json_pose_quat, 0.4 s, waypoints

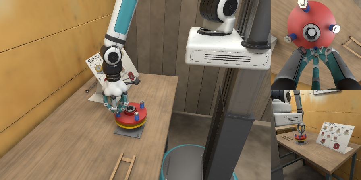R 430 304 129, 0 0 -100, 35 94 0, 15, tips 0 -15 146, 15 -5 147, 10 13 147, -9 12 148, -14 -5 147. Base. Camera 146 864 591, 28 -81 -51, -95 -30 -4
{"arm": {"position": [0.430, 0.304, 0.129], "rotation": [0.001, -0.176, -0.984, 0.000], "gripper": 0.015, "thumb": [0.000, -0.015, 0.146], "index": [0.015, -0.005, 0.147], "middle": [0.010, 0.013, 0.147], "ring": [-0.009, 0.012, 0.148], "little": [-0.014, -0.005, 0.147]}, "base": [0.000, 0.000, 0.000]}

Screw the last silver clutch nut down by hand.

{"arm": {"rotation": [0.001, -0.564, -0.826, 0.001], "gripper": 0.000, "thumb": [0.000, -0.012, 0.146], "index": [0.010, -0.003, 0.144], "middle": [0.006, 0.009, 0.145], "ring": [-0.006, 0.008, 0.145], "little": [-0.010, -0.004, 0.145]}}
